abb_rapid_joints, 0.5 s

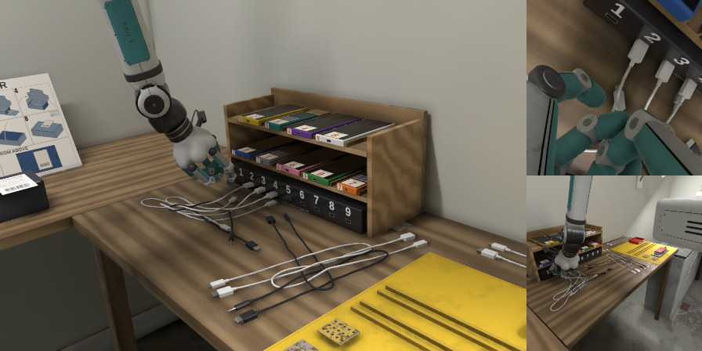R joints -29 60 104 48 -18 80, 605 241 51, 52 2 -85, -15 -98 -12, 28, tips 0 -26 138, -21 7 90, 16 22 147, 14 4 115, 11 -7 116. Torso joints 838. Base. Camera 159 -779 459, 45 82 -34, 86 -50 -7
MoveAbsJ [-29.3,60.1,103.9,47.6,-18.4,80.3], vmax, fine, tool0;
g_MoveTo 28.5;
Set_thumb [0.0,-25.5,138.1];
Set_index [-20.6,7.3,90.4];
Set_middle [15.8,21.9,146.7];
Set_ring [13.7,3.9,115.3];
Set_little [10.7,-7.2,115.6];
Set_torso [837.8];
Set_base [0.0,0.0,0.0];

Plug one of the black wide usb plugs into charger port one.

MoveAbsJ [-26.9,54.7,115.4,27.0,-18.0,100.5], vmax, fine, tool0;
g_MoveTo 29.0;
Set_thumb [0.0,-25.5,138.3];
Set_index [-20.1,6.7,92.5];
Set_middle [15.7,21.5,146.5];
Set_ring [10.7,-10.9,101.7];
Set_little [16.7,5.7,99.0];
Set_base [0.2,0.0,0.0];
